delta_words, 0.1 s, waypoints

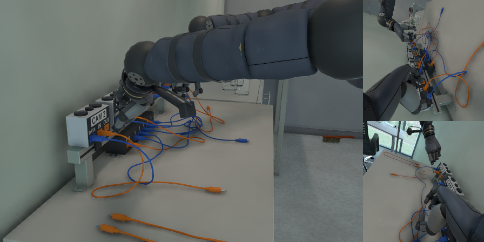R 27 253 975, 12 99 -12, -63 -1 -78, 16, tips 17 25 106, 17 68 107, 7 44 74, -10 40 66, -21 39 60. L -128 248 724, -56 80 22, -27 7 -96, 12, tips 18 -28 106, 18 -66 108, 6 -43 74, -10 -40 66, -22 -39 59. Base. Camera 397, 0 31 95, 100 -1 0

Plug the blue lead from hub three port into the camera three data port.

R up 43t500500500i500500500m500500499l500500500 L up 43 tipaway 0t500500500i500501500m500500500r500500499l501500500 B500500500
